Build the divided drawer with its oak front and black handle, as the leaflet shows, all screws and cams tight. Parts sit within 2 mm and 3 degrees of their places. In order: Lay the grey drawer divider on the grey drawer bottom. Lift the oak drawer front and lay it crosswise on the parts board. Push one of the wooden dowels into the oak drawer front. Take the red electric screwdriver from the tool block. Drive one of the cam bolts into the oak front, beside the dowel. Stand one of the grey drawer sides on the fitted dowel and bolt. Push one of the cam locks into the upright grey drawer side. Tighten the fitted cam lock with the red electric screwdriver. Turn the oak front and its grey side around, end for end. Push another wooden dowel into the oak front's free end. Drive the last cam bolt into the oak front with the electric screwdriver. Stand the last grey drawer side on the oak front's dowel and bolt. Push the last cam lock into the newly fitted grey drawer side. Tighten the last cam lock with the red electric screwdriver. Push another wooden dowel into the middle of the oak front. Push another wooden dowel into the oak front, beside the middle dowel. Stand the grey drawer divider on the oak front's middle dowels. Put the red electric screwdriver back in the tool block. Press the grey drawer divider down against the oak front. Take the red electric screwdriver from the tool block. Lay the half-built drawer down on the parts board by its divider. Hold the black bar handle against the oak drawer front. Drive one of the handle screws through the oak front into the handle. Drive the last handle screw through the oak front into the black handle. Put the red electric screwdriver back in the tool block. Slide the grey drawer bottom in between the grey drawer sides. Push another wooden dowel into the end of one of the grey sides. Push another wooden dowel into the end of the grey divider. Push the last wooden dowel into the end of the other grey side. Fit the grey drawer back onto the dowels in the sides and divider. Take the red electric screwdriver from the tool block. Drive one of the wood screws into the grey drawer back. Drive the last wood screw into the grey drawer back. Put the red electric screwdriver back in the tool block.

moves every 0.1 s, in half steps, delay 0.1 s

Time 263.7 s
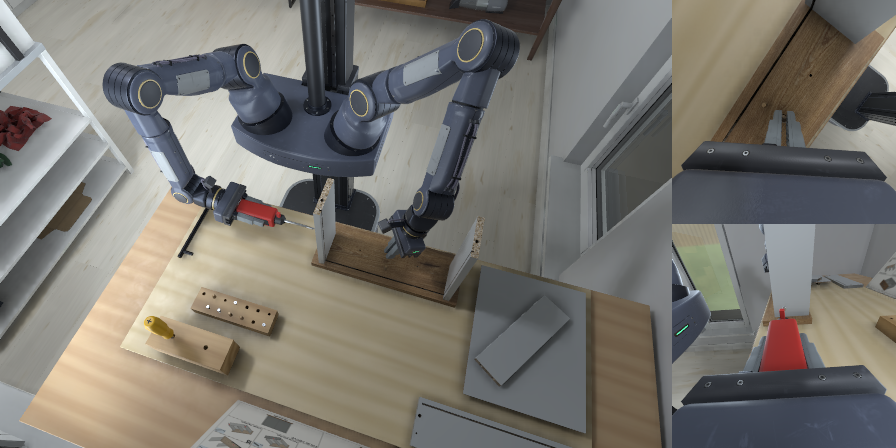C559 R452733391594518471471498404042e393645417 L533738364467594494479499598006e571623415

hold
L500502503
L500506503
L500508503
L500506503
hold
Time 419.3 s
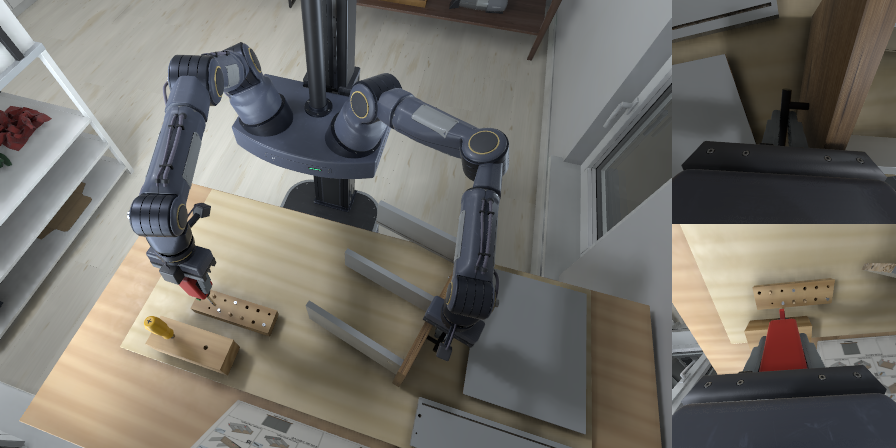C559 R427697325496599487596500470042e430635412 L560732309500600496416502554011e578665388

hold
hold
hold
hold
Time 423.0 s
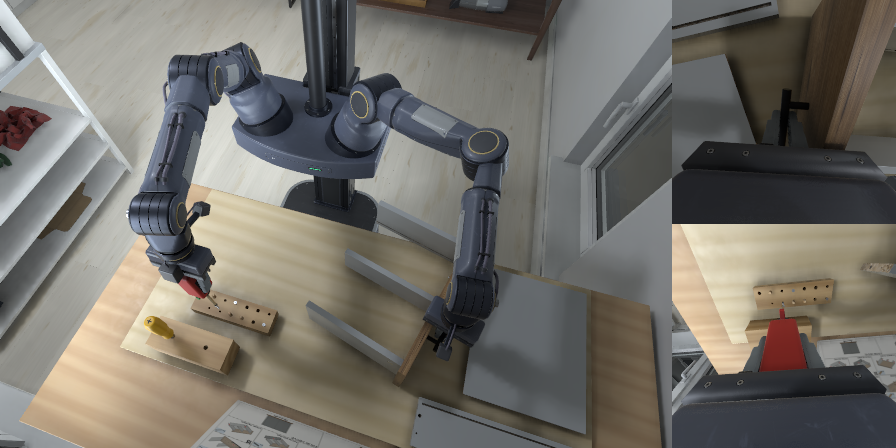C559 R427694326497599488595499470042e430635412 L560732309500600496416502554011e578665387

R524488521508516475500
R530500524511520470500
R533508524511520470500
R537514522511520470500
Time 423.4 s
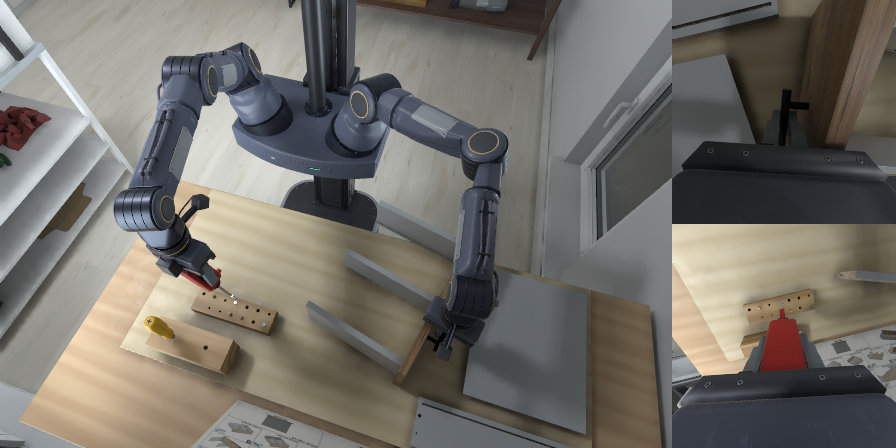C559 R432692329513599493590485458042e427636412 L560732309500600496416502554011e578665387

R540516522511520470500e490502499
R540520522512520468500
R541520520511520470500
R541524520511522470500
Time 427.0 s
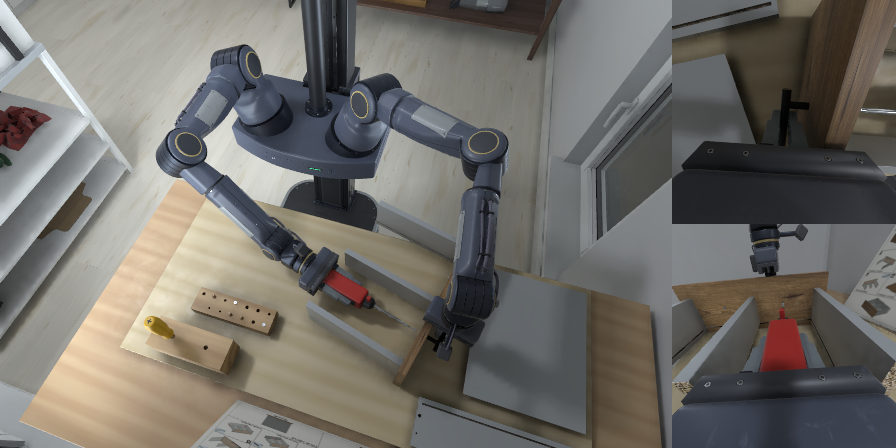C559 R511731334584512446446499416042e410676400 L560732309500600496416502554011e578665387

hold
hold
hold
hold
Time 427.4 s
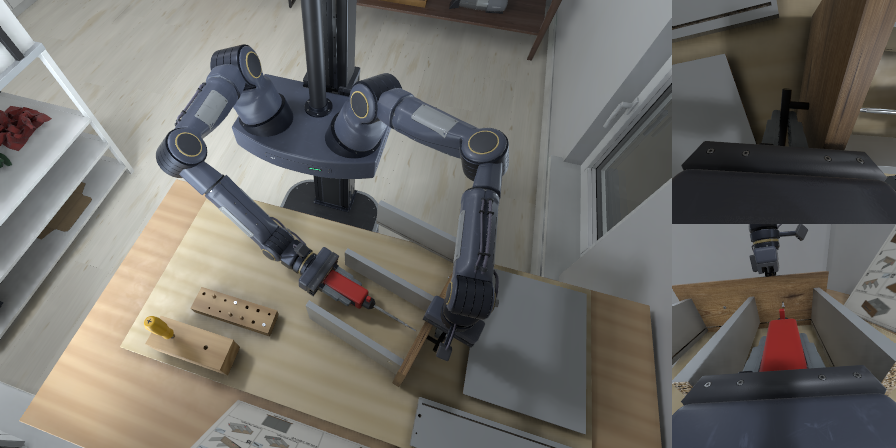C559 R511731334584512446446499416042e410676400 L560732309500600496416502554011e578665387

hold
hold
hold
hold
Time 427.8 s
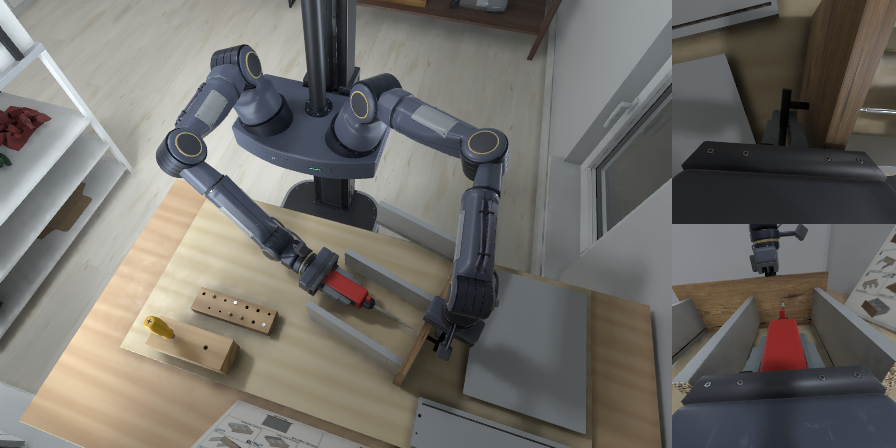C559 R511731334584512446446499416042e410676400 L560732309500600496416502554011e578665387

L499494504
L499494504499500501500
hold
R499496504499502499500
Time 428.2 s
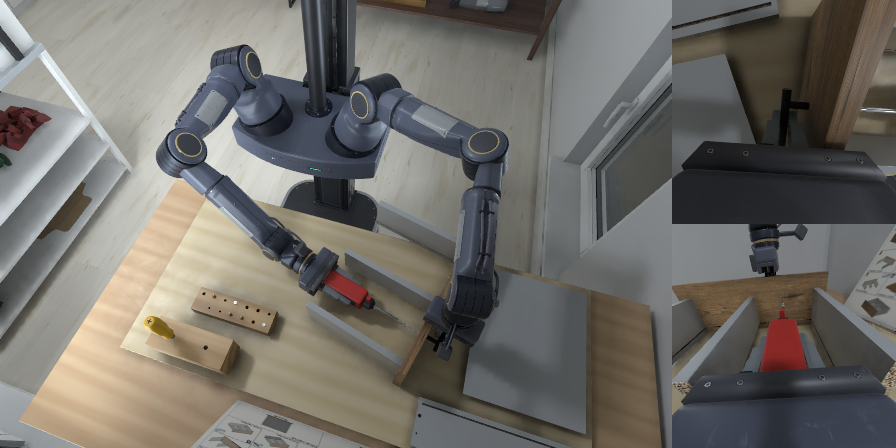C559 R511731334584512446446499416042e410676400 L560732309499600496416502554011e578665388

hold
hold
hold
hold
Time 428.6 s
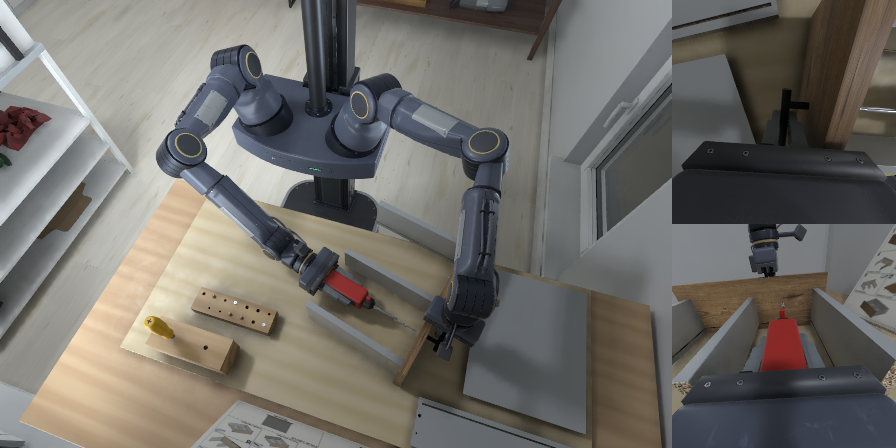C559 R511731334583512446445499416042e410677400 L560732309499600496416502554011e578665388

L499496504
hold
hold
hold
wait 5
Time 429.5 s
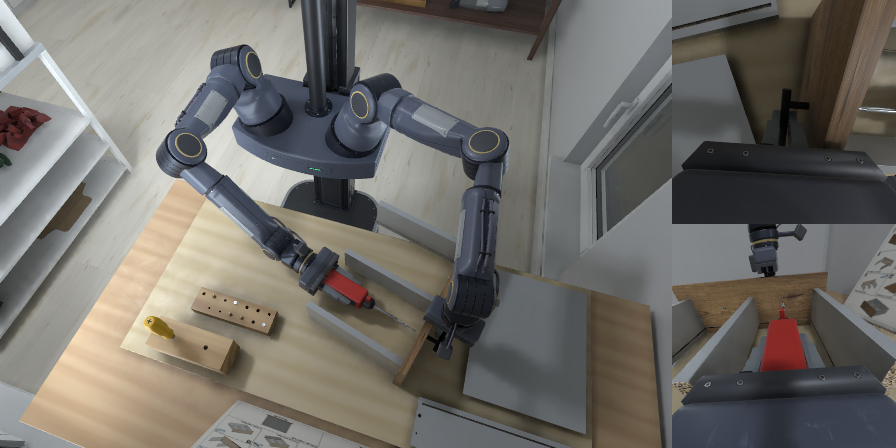C559 R511731334583512446445499416042e410677400 L560732309499600496416502554011e578665388

hold
L499496504
hold
hold
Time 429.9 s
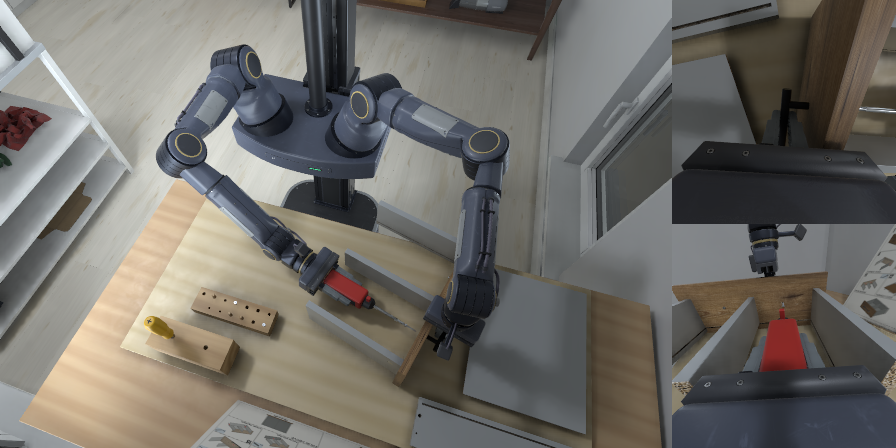C559 R511731334583512446445499416042e410677400 L560732309499600496416502554011e578665388

hold
hold
hold
hold
hold
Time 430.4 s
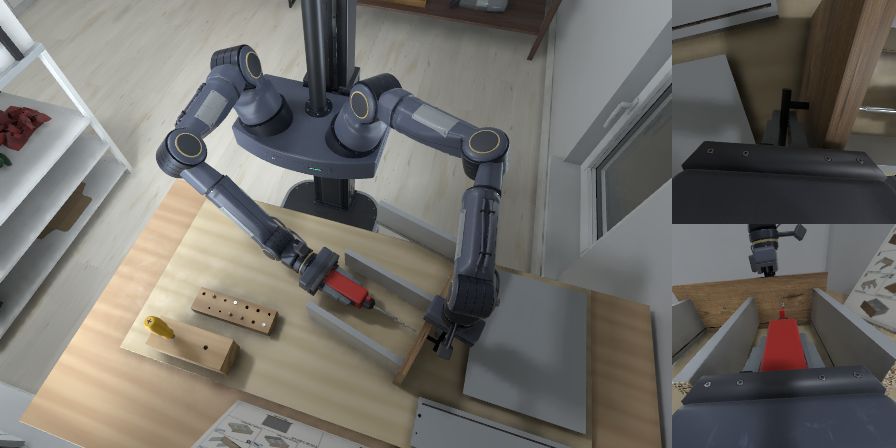C559 R511731334583512446445499416042e410677400 L560732309499600496416502554011e578665388

hold
hold
hold
hold
hold
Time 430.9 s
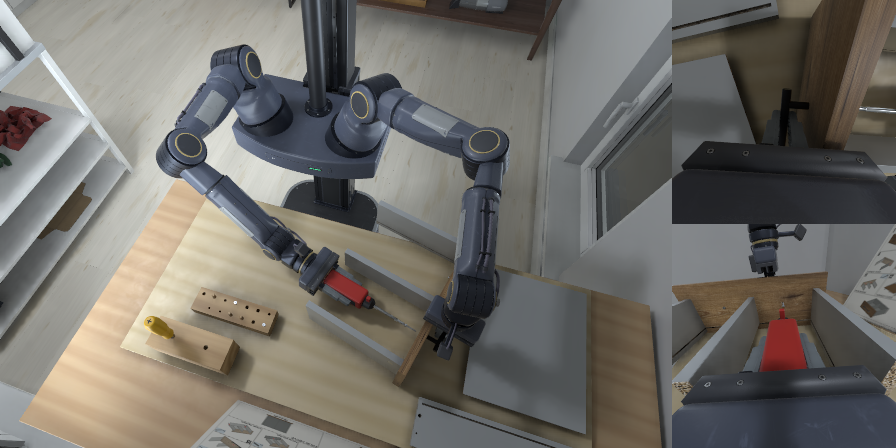C559 R511731334583512446445499416042e410677400 L560732309499600496416502554011e578665388

R503496503
R506498502
R506498502
R504496501
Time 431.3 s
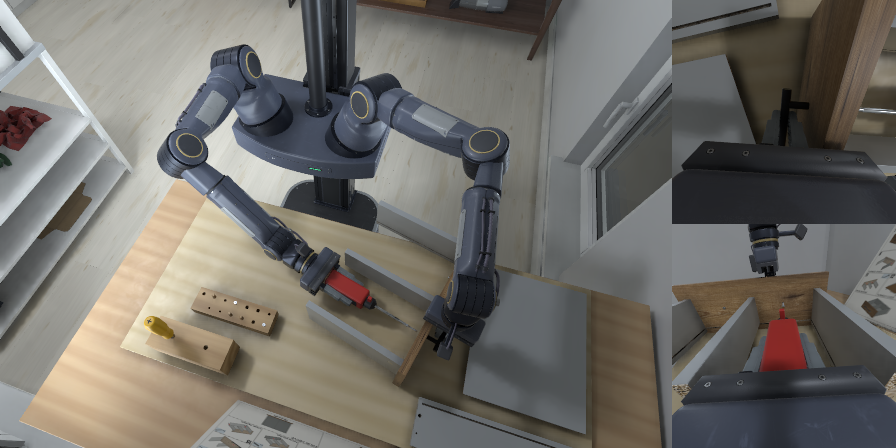C559 R512732334583512446445499416042e411677400 L560732309499600496416502554011e578665388

R503496503
hold
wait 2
R499496501
hold
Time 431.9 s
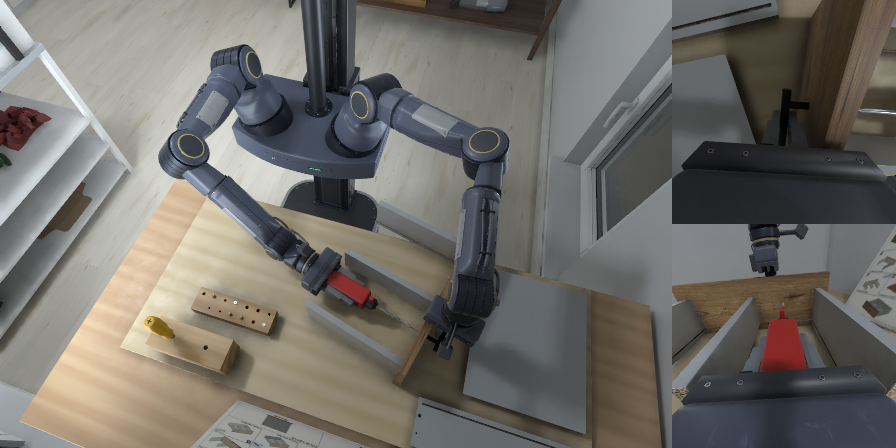C559 R513732334583512446445499416042e411677400 L560732309499600496416502554011e578665388

hold
R500496503
hold
hold
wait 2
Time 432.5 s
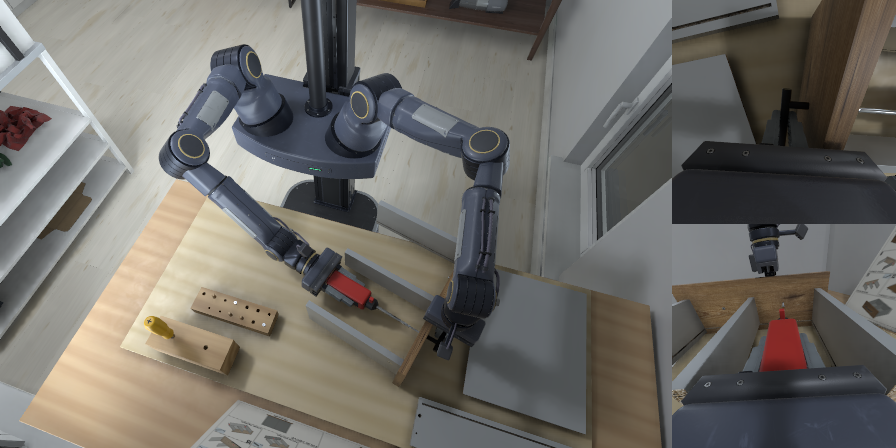C559 R513731333583512446445499416042e412677400 L560732309499600495416502554011e578665388

hold
hold
R501496501
R503496500
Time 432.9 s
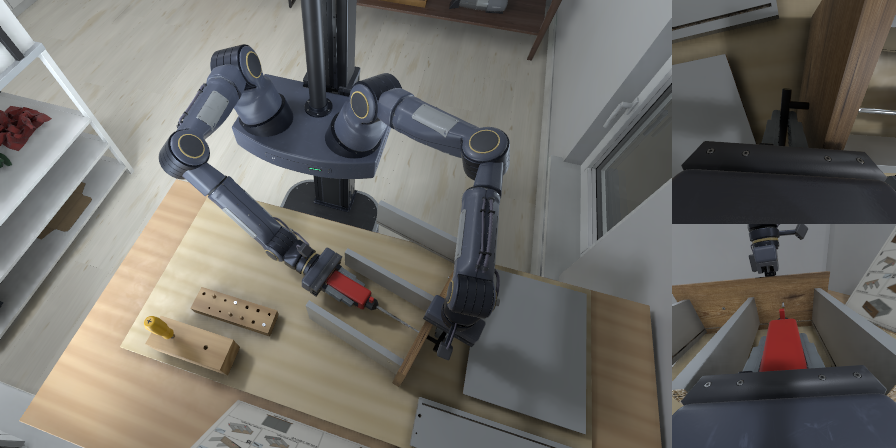C559 R513731333583512446445499416042e412677400 L560732309499600495416502554011e578665388

R506496500
R506496500
hold
hold
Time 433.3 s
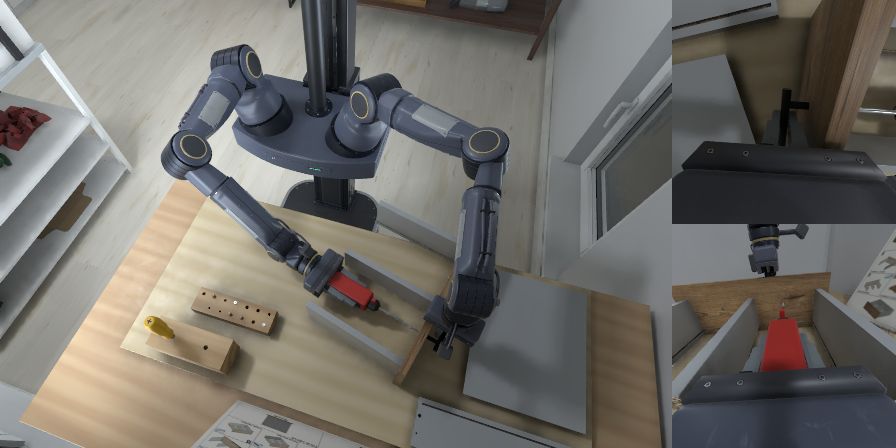C559 R514731332583512446445499416042e413677399 L560732309499600496416502554011e578665388

hold
hold
hold
R503496500
R508496497
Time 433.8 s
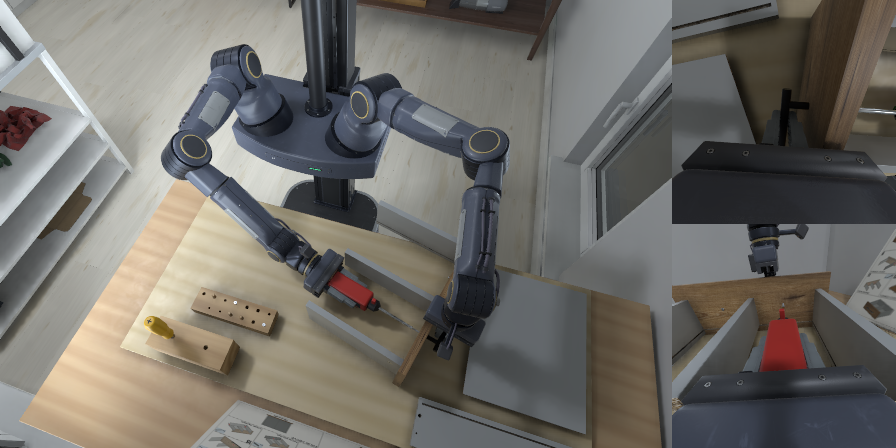C559 R514731332583512446445499416042e413677399 L560732309499600496416502554011e578665388

R511496497
R510496498
R506496500
hold
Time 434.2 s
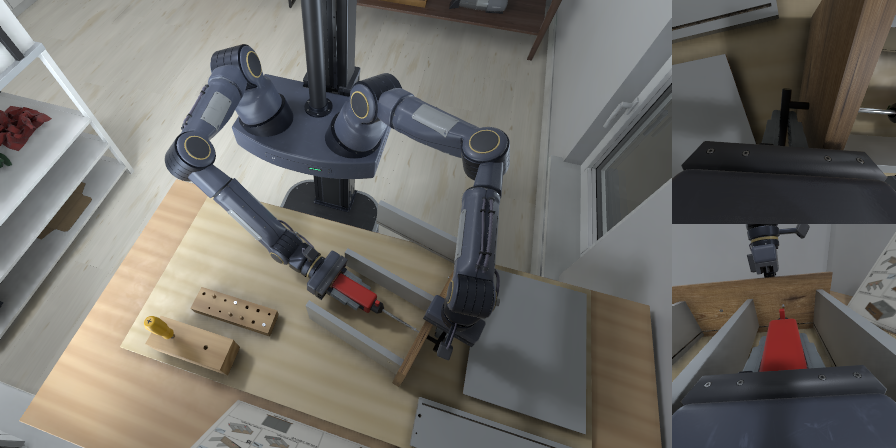C559 R517731331583512446445499416042e415678399 L560732309499600495416502554011e578665388

hold
hold
hold
R500496503
hold
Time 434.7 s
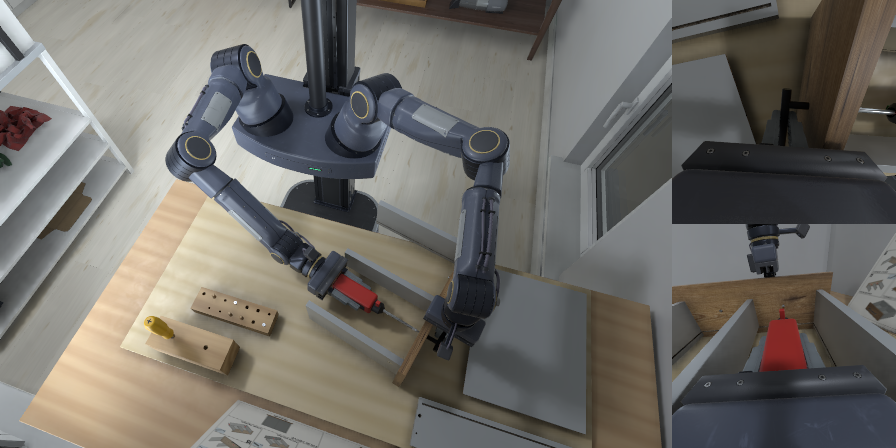C559 R517731331583512446445499416042e415678399 L560732309499600496416502554011e578665388

hold
R499496504
hold
hold
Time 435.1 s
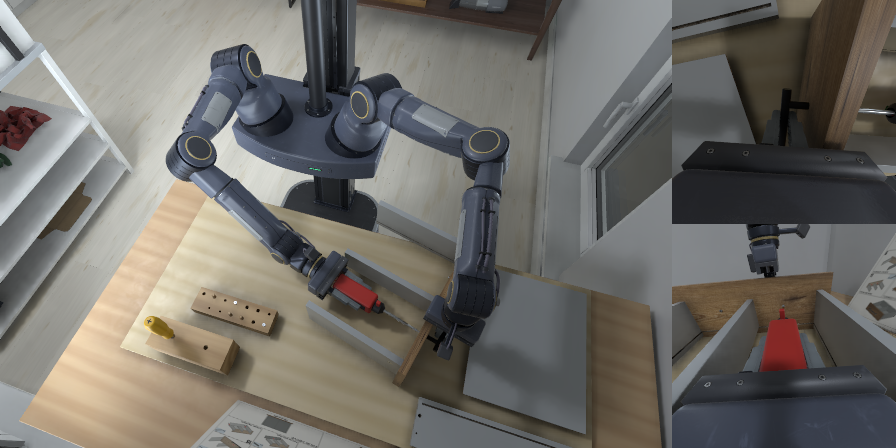C559 R517731331583512446445499416042e415678399 L560732309499600496416502554011e578665388

R501496501
R503496500
hold
hold
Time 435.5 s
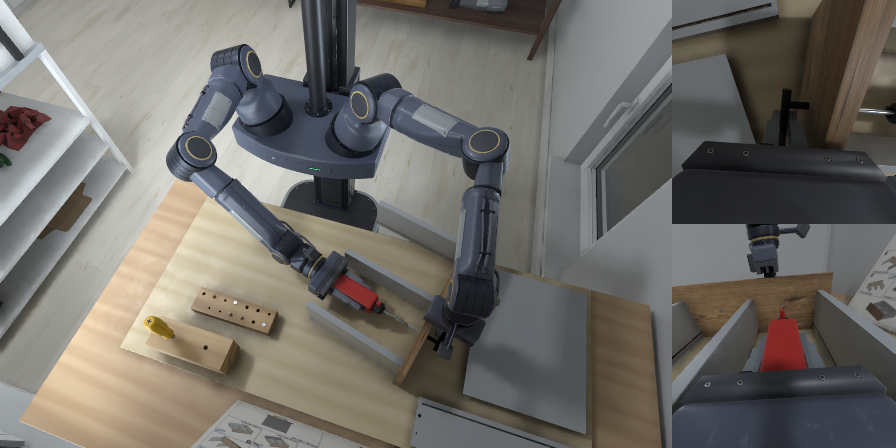C559 R517731331583512446445499416042e416678399 L560732309499600495416502554011e578665388

R504496501 L498498506
L495498506
R506496500 L492498509
hold
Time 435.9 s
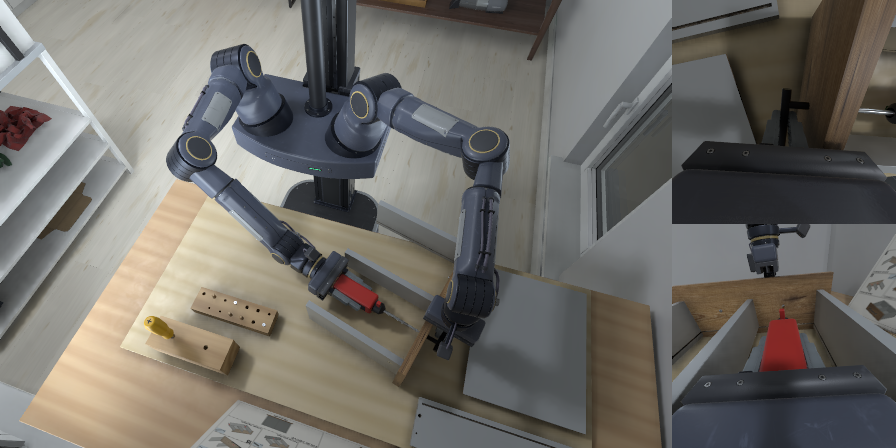C559 R517731331583512446445499416042e416678399 L560732309499600495416502554011e578665388

L491498510
R508494500
hold
hold
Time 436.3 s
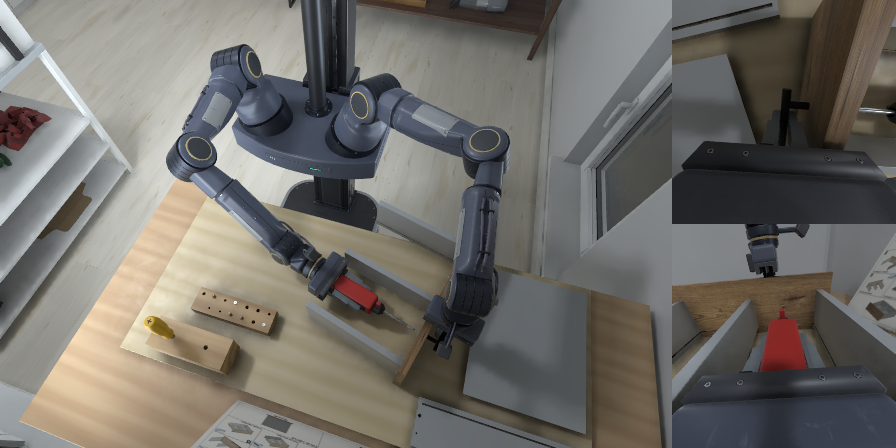C559 R517732331583512446445499416042e416678399 L560732309500600495416503554011e579664388

hold
hold
hold
hold
